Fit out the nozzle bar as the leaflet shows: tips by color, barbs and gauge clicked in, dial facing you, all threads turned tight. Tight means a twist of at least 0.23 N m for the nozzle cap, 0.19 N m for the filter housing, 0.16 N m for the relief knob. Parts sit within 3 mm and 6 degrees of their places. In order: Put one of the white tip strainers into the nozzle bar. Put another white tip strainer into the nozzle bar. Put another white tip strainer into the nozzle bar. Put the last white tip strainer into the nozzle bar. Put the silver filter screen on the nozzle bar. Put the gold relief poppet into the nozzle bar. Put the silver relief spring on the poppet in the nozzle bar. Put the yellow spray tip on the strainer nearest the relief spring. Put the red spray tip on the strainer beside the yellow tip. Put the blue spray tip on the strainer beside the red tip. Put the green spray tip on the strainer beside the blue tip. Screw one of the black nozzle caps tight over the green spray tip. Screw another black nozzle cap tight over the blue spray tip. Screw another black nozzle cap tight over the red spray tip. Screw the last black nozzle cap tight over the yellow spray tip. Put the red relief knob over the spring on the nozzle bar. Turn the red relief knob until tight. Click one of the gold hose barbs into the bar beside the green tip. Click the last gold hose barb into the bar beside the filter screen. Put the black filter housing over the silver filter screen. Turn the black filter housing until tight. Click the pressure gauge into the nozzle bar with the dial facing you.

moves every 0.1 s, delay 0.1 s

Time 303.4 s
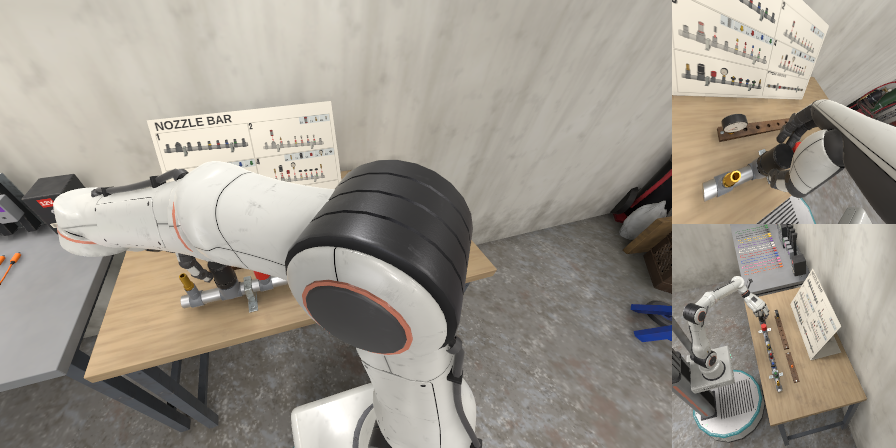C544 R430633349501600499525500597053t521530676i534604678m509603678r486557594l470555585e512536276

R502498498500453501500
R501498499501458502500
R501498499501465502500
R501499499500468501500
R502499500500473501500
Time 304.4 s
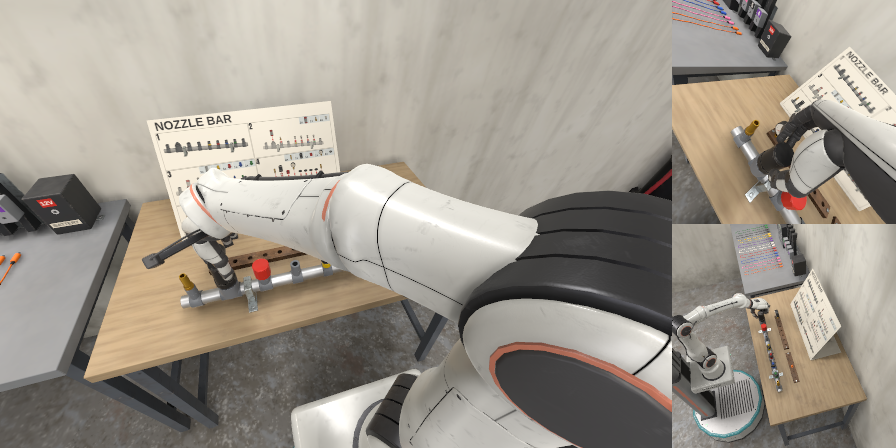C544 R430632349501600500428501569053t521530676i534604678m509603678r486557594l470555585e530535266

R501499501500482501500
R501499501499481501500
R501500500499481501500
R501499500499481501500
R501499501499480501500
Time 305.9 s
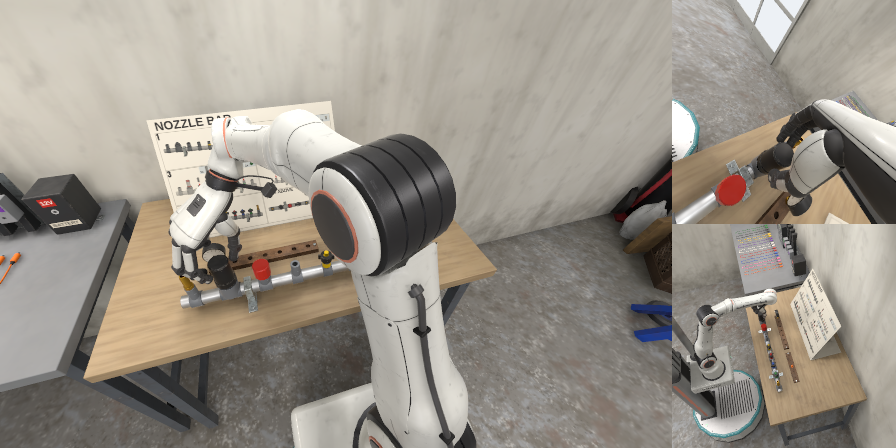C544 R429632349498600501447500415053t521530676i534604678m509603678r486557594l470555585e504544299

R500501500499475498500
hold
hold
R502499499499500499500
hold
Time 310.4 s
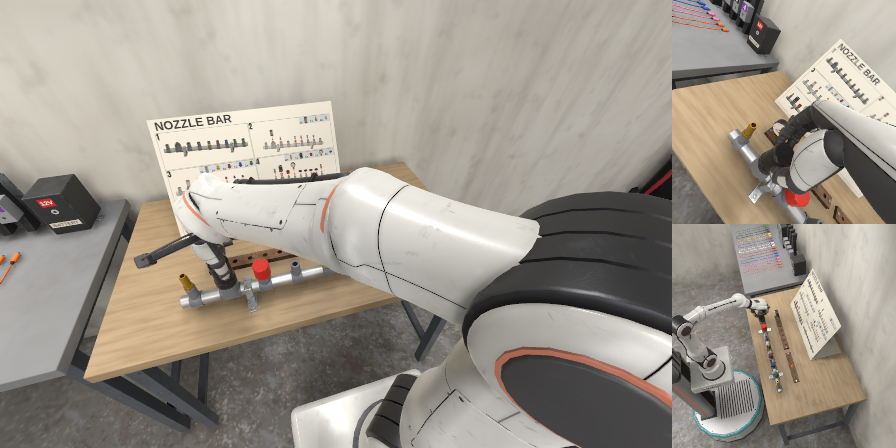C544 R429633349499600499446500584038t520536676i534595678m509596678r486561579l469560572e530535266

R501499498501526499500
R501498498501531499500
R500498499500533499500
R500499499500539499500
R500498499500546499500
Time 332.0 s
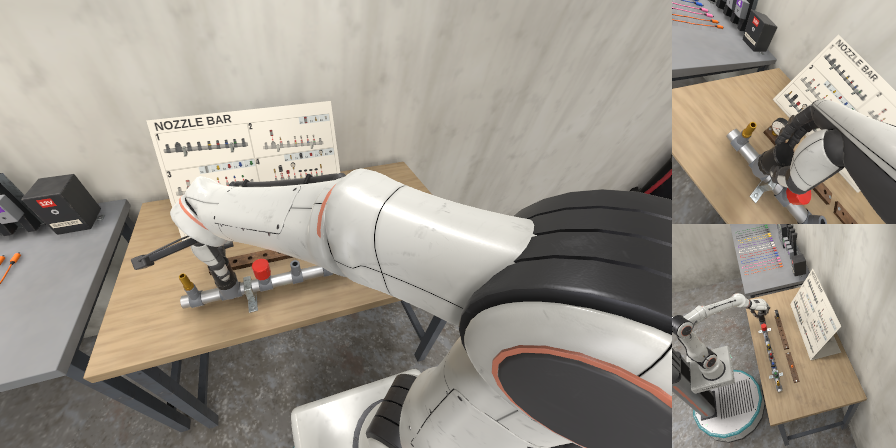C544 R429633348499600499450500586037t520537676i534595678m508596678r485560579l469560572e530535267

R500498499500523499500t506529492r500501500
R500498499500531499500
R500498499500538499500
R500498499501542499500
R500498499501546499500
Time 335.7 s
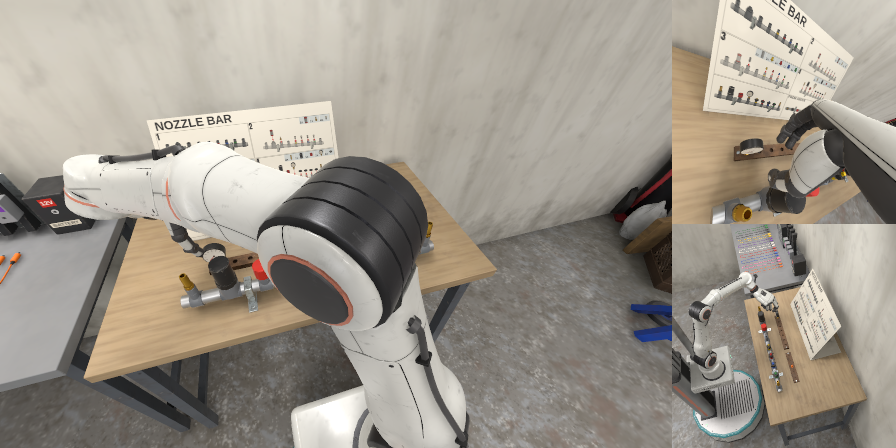C544 R418630367501600499521501598052t521530676i534603678m509604678r486557594l470555585e502540284

R490519518501469502500
R491519516501473502500
R494515511501482502500
R498509506501490502500
R500504502
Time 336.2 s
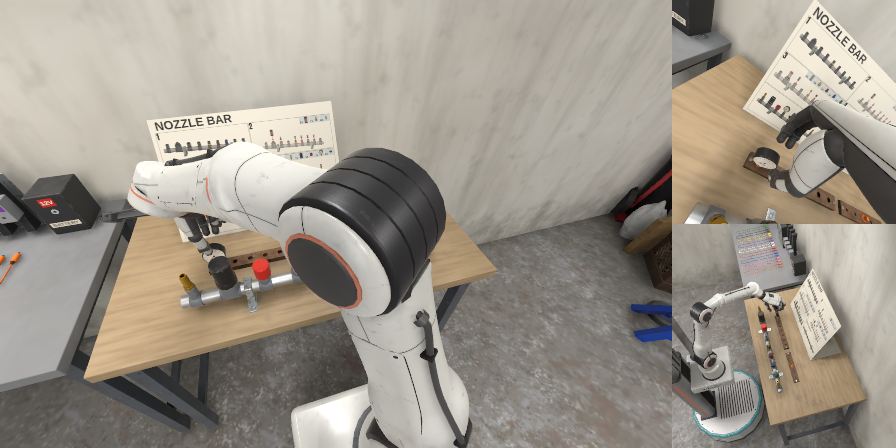C544 R413639375501600500474501597052t521530676i534603678m509604678r486557594l470555585e504540287

hold
R501499499500500501500
hold
hold
hold
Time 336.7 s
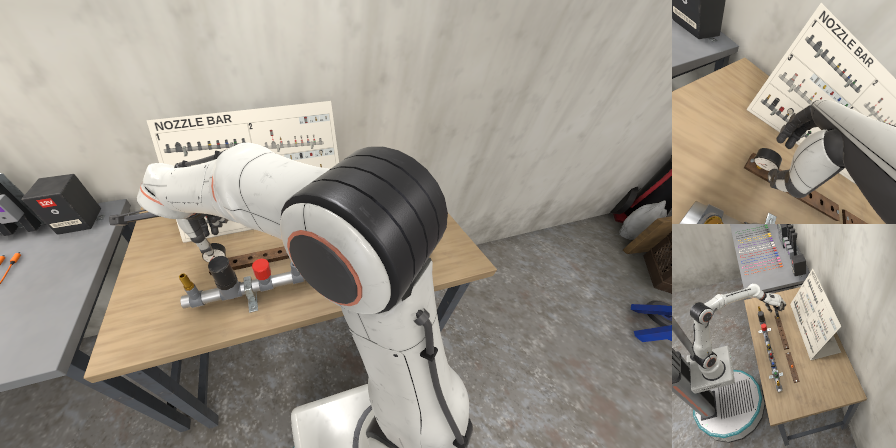C544 R413640375500600500472500596052t521530676i534603678m509604678r486557594l470555585e504540287

hold
R500503501t500501500i500499500m500499500
R498507503t501508499i499496499m500496499r500500498l500500498
R498512502t500502500i500499500m500498500r500499500l500500499
R500514500t500509499i500495500m500495499r500500498l500500498
R501516499t499496501i500501501m500501501r500500501l500500501
R502516500i500502500
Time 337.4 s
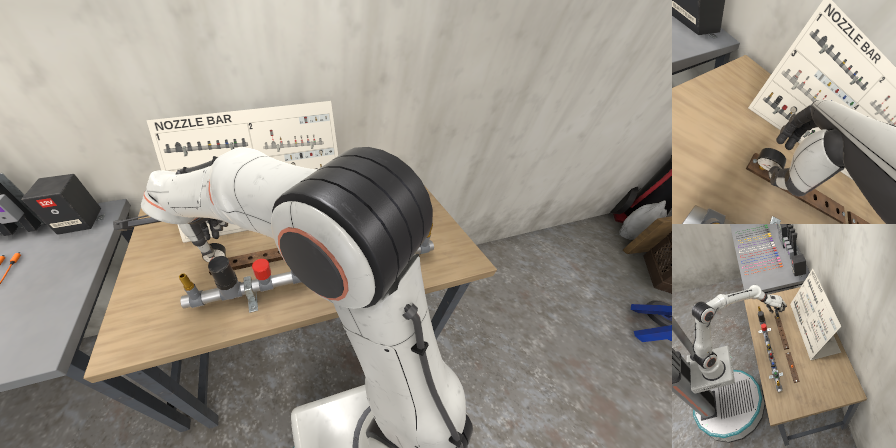C544 R412646376500600500473500596041t522537676i534599678m509599677r486557592l470555583e501541289

R501514500
R501510499t500498500m500501500
R501505499
hold
hold
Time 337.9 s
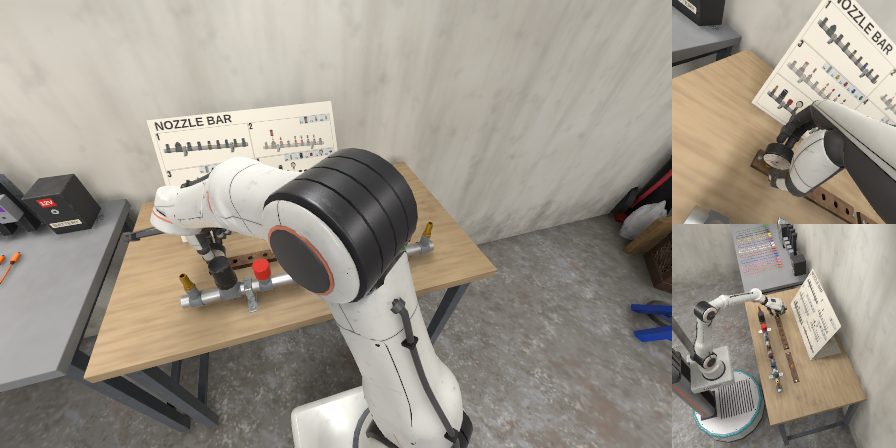C544 R412652376500600500472500596050t521531677i534602678m509602678r486557593l469555585e500542290

Rt501503500i500498500m500496500
Rt501505500i500496500m500494500
Rt500505500i500496500m500494500
Rt500504500i500496500m500494500
Rt500504500i500496500m500494500
Rt500504500i500496500m500494500
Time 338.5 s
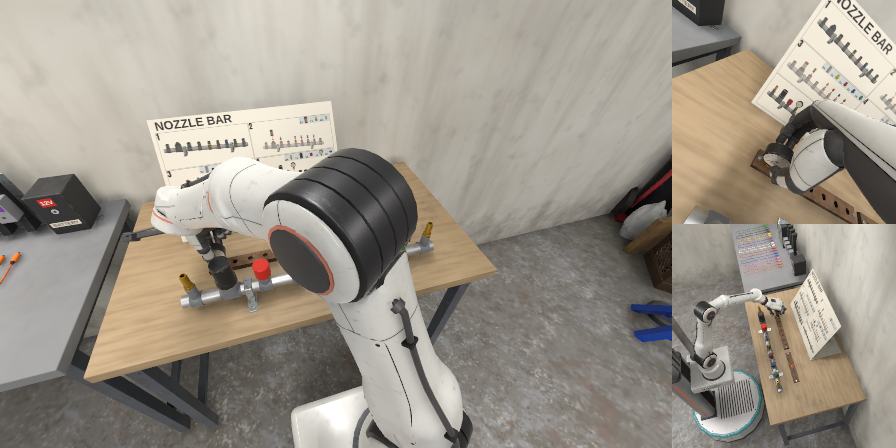C544 R412652376500600500472500596038t521536677i534597678m509594678r486557593l469555585e500542290

Rt500504500i500496500m500494500
Rt500504500i500496500m500494500
Rt500504500i500496500m500494500
Rt500504500i500496500m500494499
Rt499500500i500496500m500499499
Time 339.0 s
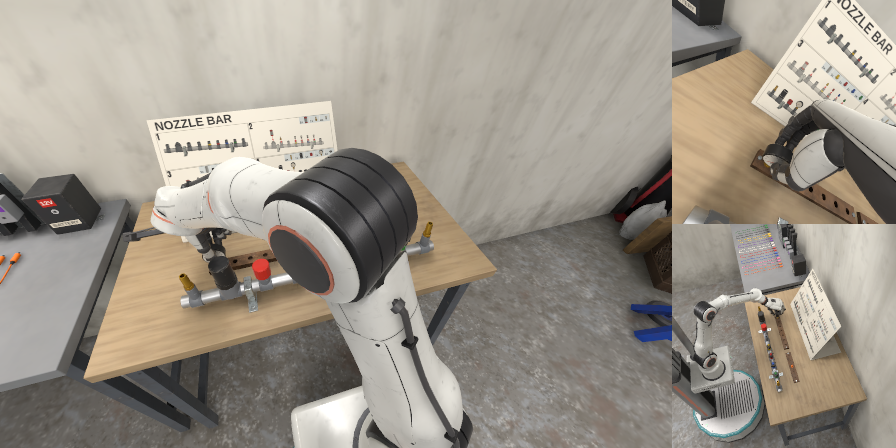C544 R412652376500600500472500596024t522542677i534590678m509585679r486557593l469555585e500542290

Ri500496500
Ri500496500
Ri500495500
Ri500495500
Rt501505499i500499500m500499500
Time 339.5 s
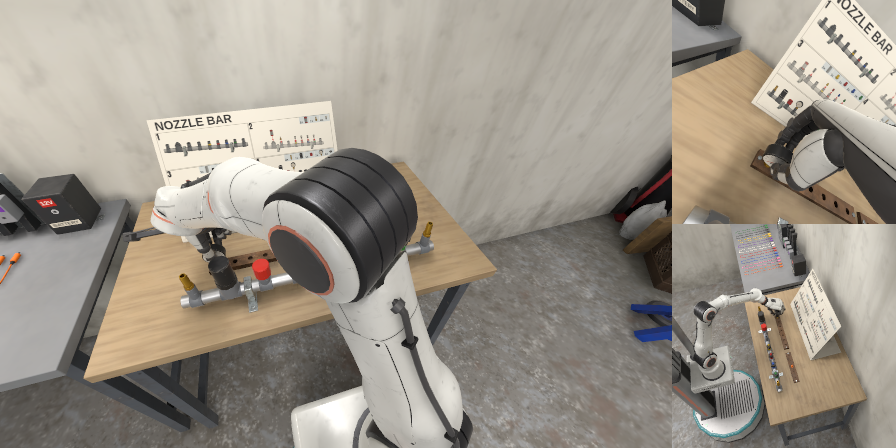C544 R412652376500600500472500596022t521541677i534584678m509585678r486557593l469555585e500542290

Rt501512497i499498498m499496498r500500497l501500498
Rt502518495i499495497m499493497r500500496l501501496
R501497499t502518495i498492497m499492496r500500496
R501490499m500492497r500500496l501501496
R502482499r500500496l501501497
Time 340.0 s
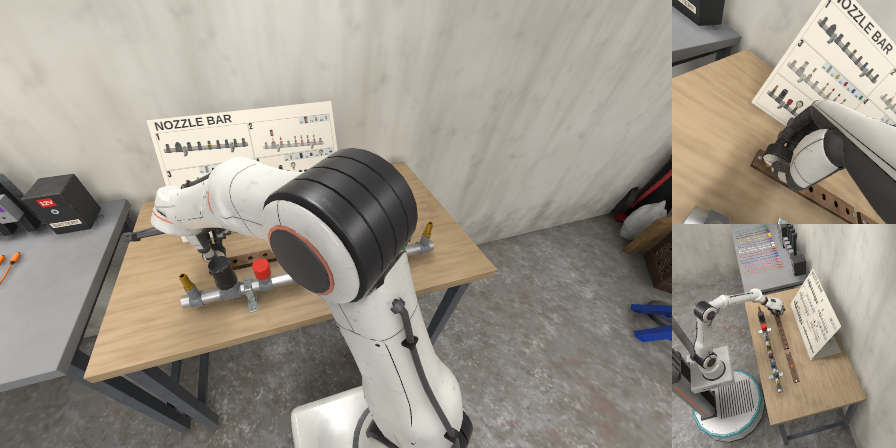C544 R412651376500600500472500596019t521544676i533585678m509584677r486557589l470556581e500542289

R509475498t501516496r500501496l501501497
R517473496r500501496l500501497
R531472492
R542474489r499501496l500501497
R549475488
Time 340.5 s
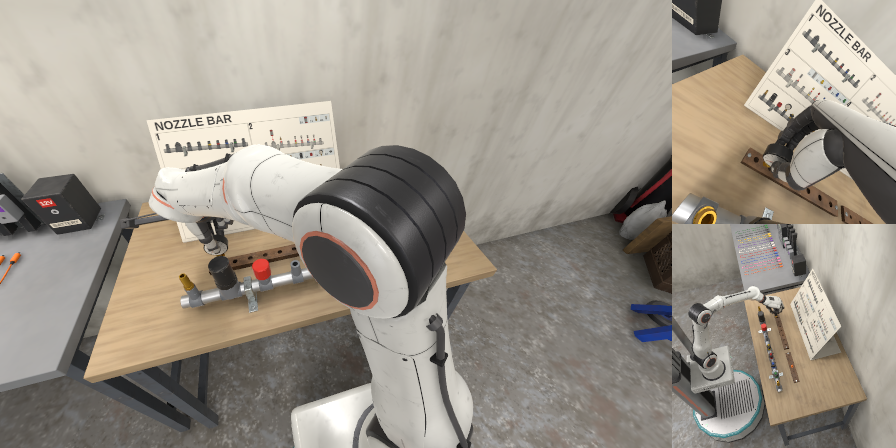C544 R421639374500600500472500596019t521544676i533585678m509584678r486558584l470558576e513537281

R550477487r499501497l500501497
R551479487
R551481487r500502499
R552483487
R551485487
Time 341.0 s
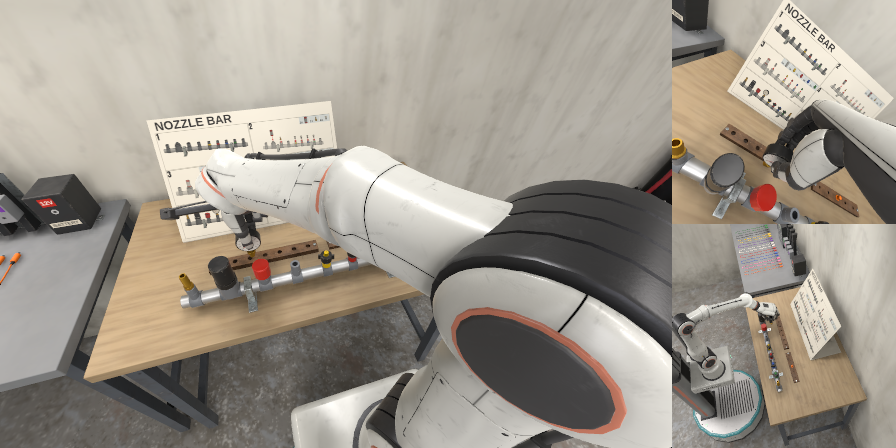C544 R448627367499600501472499596019t521544676i533585678m509584678r486560580l469559572e533535263

R551490487r500502499
R547496488
R533503492
R519508495
R508507499
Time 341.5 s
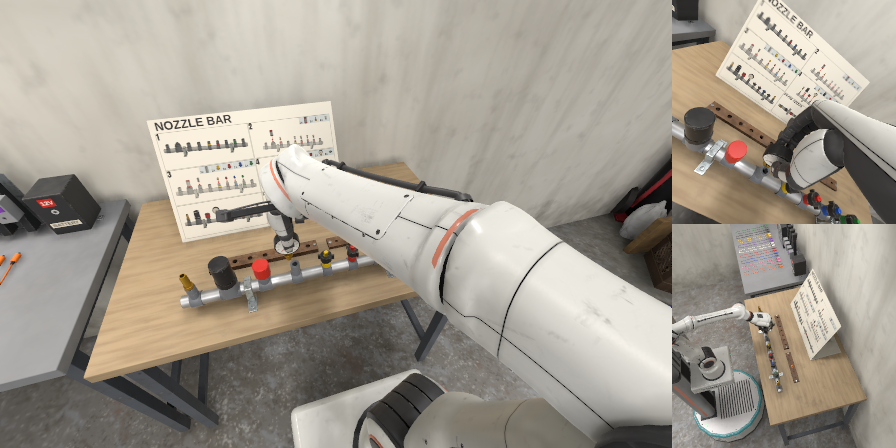C544 R470625361499600500472499596019t521544676i533585678m509584678r486561579l469559572e541538247

R503502500
hold
hold
hold
hold
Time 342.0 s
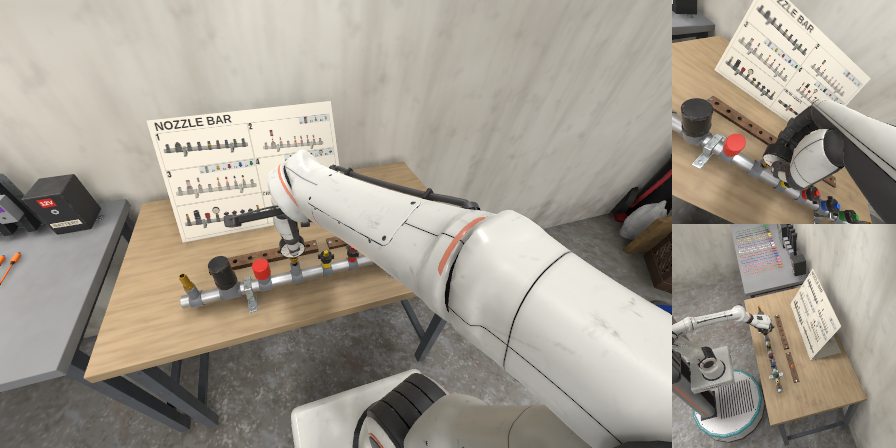C544 R472627361500600500472500596019t521544676i533585678m509584678r486561579l469559572e541538247

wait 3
R500500501
hold
R500500500
hold
hold
R501503500500499500500
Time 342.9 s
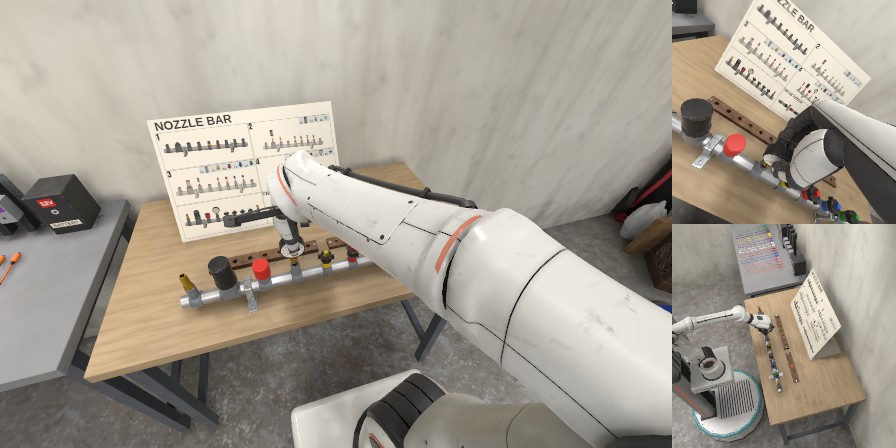C544 R471627361500600500472500596019t521544676i533585678m509584678r486561579l469559572e541538248

R501507500500497500500
R500509500
R500508500
R501505499
Rt500515496m499491496
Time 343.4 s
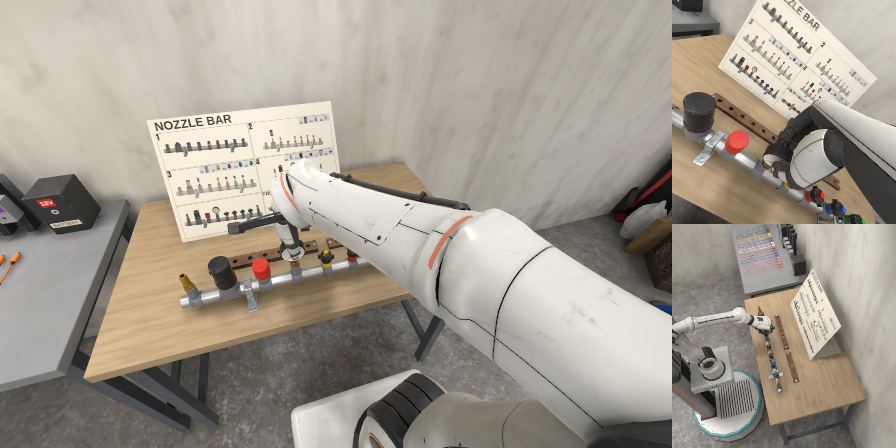C544 R471631361500600500470500595019t521544676i533585678m509584678r486561579l469559572e540538249

R501499500
hold
Rt501520494i499490497m500489495r499500500
Rt503533488i498484494m499483492r499499501l500500501
R500500500t504540484i497480492m499480490
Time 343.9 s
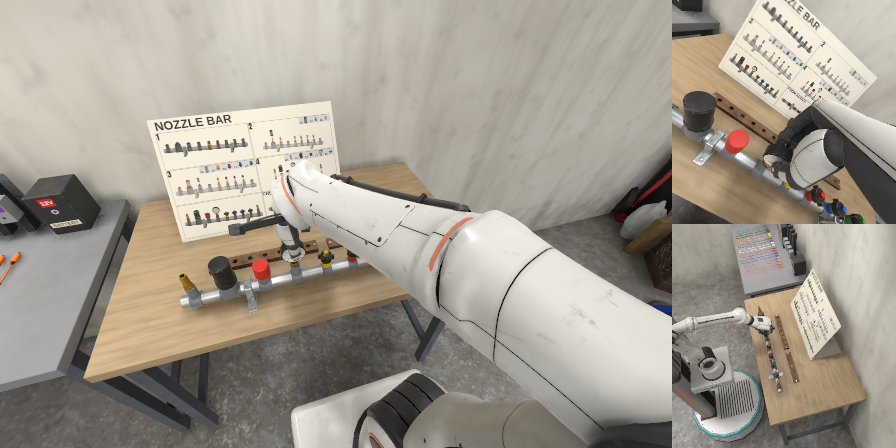C544 R472631361500600500470500595018t521545676i534584678m509584677r485561580l469559572e540538248

R500502500t504541484m498479490
R500505500r500501499l501500499
R501506500
R501508499i496480492
R501510499
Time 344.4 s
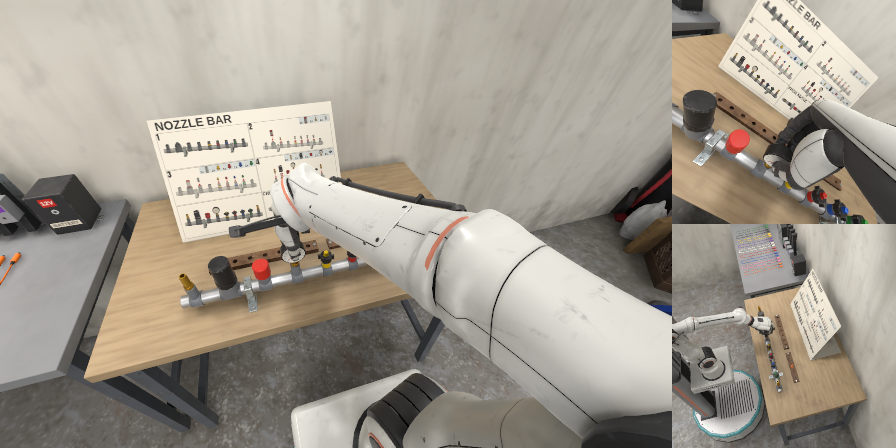C544 R471633361500600500470500595017t520545676i533584677m507584677r486561580l469559572e540537249

R501512499
R502512499t506541483m501480490
hold
hold
hold
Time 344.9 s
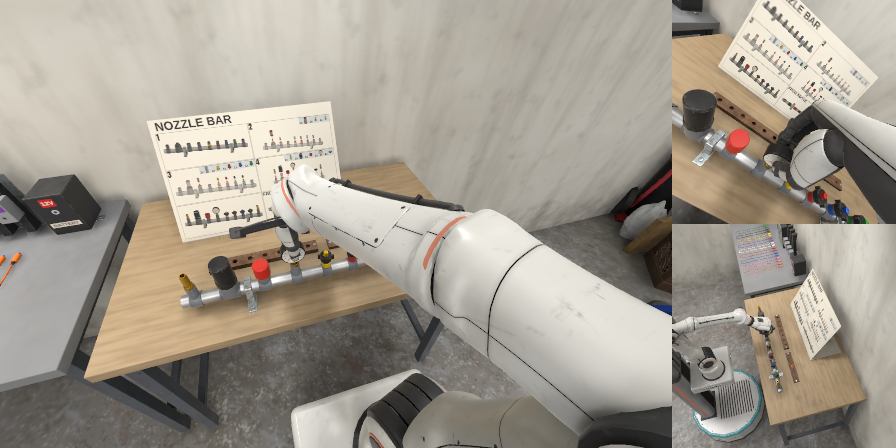C544 R471633362500600500470499595017t521546676i533584677m510584677r486561580l469559572e540537250

R501508499
R501504499
R501500499
R501497499
R501496499
hold
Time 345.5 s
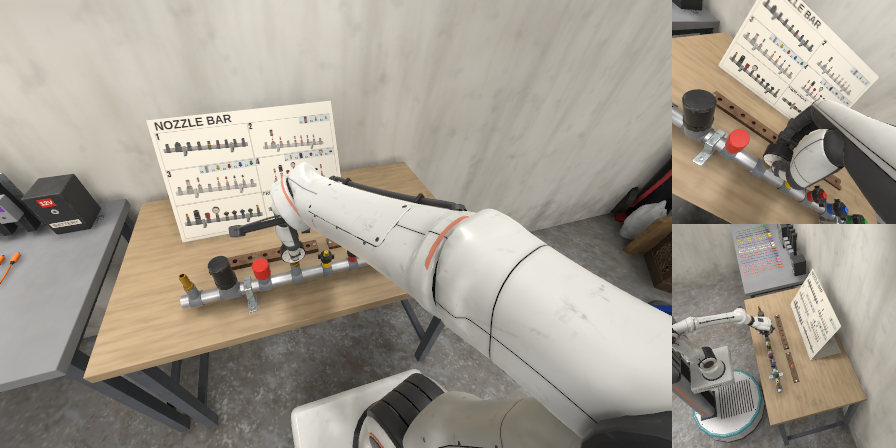C544 R471632361500600500470500595017t521546676i533585678m510584678r486561580l469559572e540538249

hold
R501497499t502521494i499489497m499489496
Rt499500500i500499500m500499500
R501497499500499500500t500499500i500501500m500501500
Rt500499499i499501499m500501499
Rt500499499i499501499m500501499
Rt500498500i500502500m500502500
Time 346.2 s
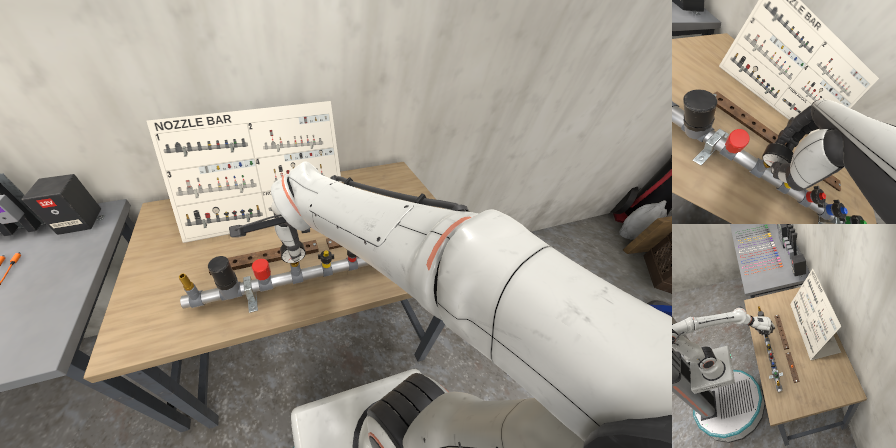C544 R471632361500600500469500595023t521543676i533588678m510587678r486561580l469559572e540538249

R501500500500499500500t500493501i500509500m500510500r500497504l501498504
R500499500t500488501i500515500m499515500r501496505
R500494500i500512500r500498508l501498508
R501487500r500499505l501499506
R501478500i501501500m500501500r500500504l500500504
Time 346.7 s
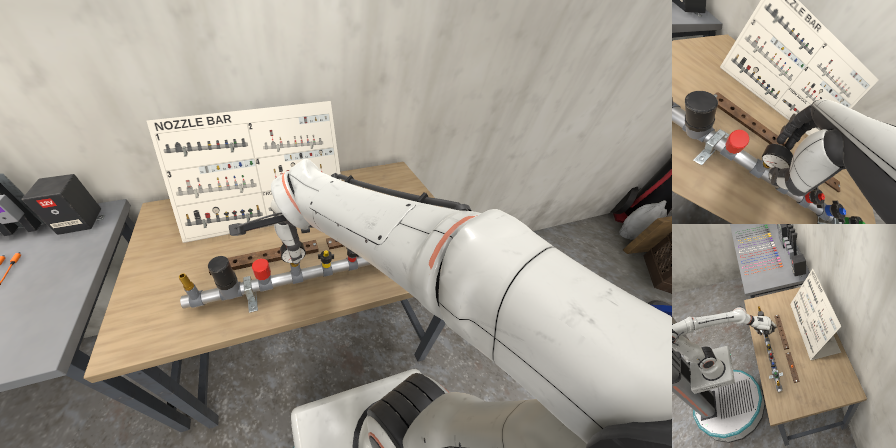C544 R472628361500600500468500595050t521531677i533602678m509603678r486557588l470556581e541538248

R501472499500501500500r500500503l500500502
R501467497r500500503l500500502
R502464496r500500503l501499503
R502461494r500500503
R502461493
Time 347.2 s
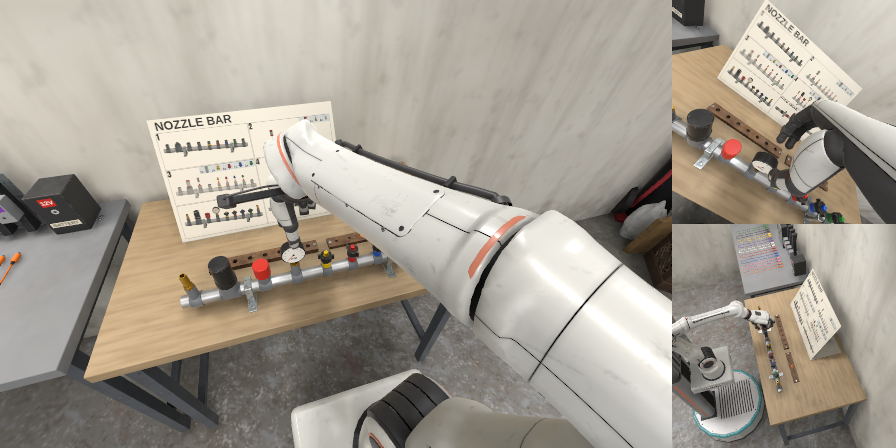C544 R472611359500600501469499595050t521531677i534602678m509602678r486557592l470556584e544540243

R502471494499501500500
R502482496
R501492499
R500497500
R500500500
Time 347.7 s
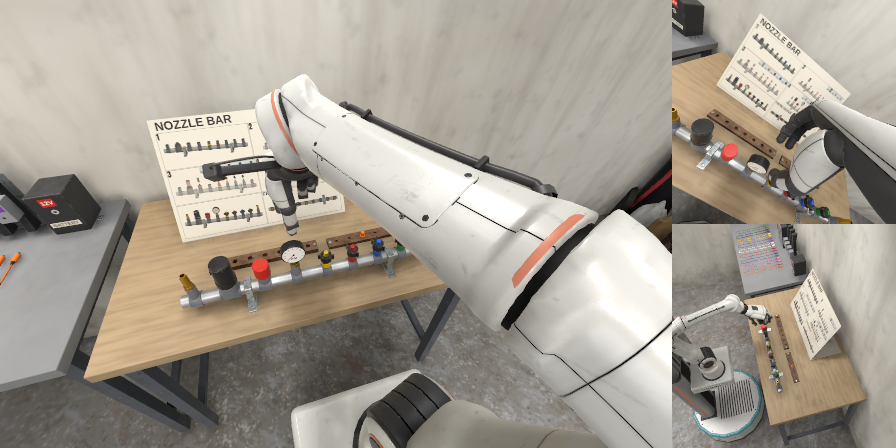C544 R472602358500600500470500595050t521531677i534602678m509602678r486557593l470555584e545540242

hold
hold
hold
hold
hold
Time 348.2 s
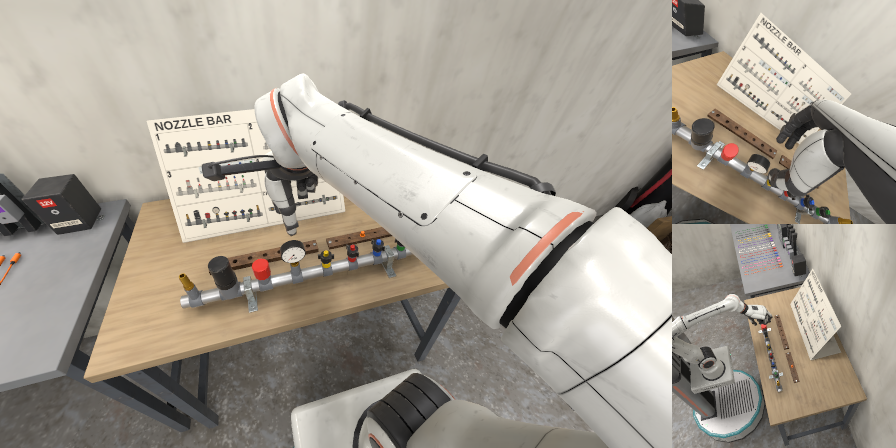C544 R472602357500600500470500595050t521531677i534602678m509602678r486557593l470555584e545540242

hold
hold
hold
hold
hold
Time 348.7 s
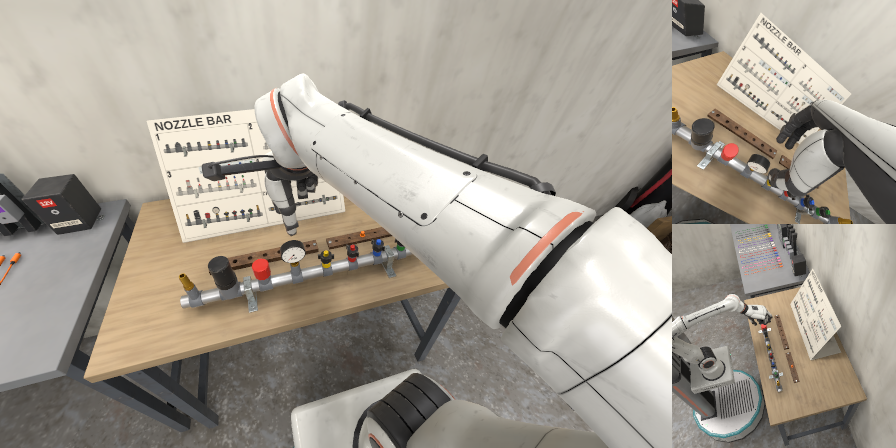C544 R472602357500600500470500595050t521531677i534602678m509602678r486557593l470555584e545540242

done
